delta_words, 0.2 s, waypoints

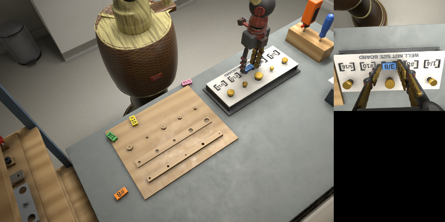R 261 820 790, 0 100 0, 84 0 54, 52. Base. Camera 891, -8 81 58, 100 9 0

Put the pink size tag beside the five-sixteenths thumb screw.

R up 5 tipaway 0 B500500500
